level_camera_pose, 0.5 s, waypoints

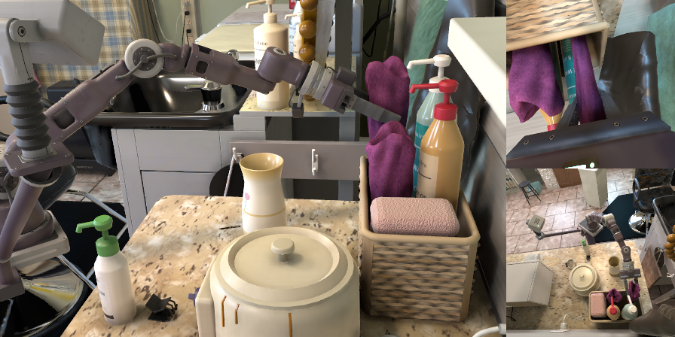R 258 362 1024, 89 44 -12, 13 0 99, 42. Camera 645, -2 41 91, 100 5 0
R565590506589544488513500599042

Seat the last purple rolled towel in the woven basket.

R567608505586549489513500599037
